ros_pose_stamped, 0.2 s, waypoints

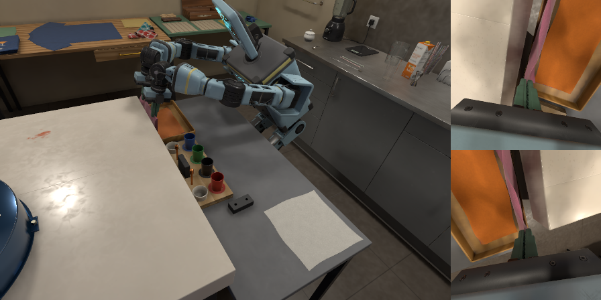R 696 -105 927, 26 0 -97, 97 1 26, 2. L 697 58 926, 25 1 -97, -97 0 -25, 2. Base. Camera 937 1092 1604, -40 -65 -65, -88 47 7
right_pose: {position: {x: 0.6956, y: -0.1047, z: 0.9270}, orientation: {x: 0.698, y: 0.705, z: 0.090, w: 0.093}}
right_gripper: {position: 0.0019}
left_pose: {position: {x: 0.6966, y: 0.0579, z: 0.9261}, orientation: {x: -0.703, y: 0.700, z: -0.088, w: 0.091}}
left_gripper: {position: 0.0019}
base: {forward: 0.0000, left: 0.0000, turn_left: 0.000}

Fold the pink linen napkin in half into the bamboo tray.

right_pose: {position: {x: 0.6731, y: -0.1051, z: 0.9124}, orientation: {x: 0.694, y: 0.701, z: 0.114, w: 0.118}}
right_gripper: {position: 0.0000}
left_pose: {position: {x: 0.6739, y: 0.0573, z: 0.9120}, orientation: {x: -0.700, y: 0.695, z: -0.116, w: 0.116}}
left_gripper: {position: 0.0000}
base: {forward: 0.0000, left: 0.0002, turn_left: 0.000}
